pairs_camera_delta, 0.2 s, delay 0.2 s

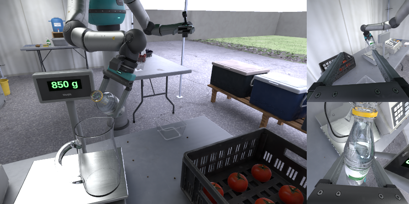R -151 21 580, -43 88 22, -87 -47 17, 63. L 153 -367 947, -28 47 -83, -95 -6 29, 80. Camera 580, 0 -90 -43

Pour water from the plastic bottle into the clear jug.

R: position x=-2 y=-7 z=+3 rotation rx=+11.7 ry=+2.0 rz=-1.1 grip=-2 | L: position x=+0 y=+0 z=+0
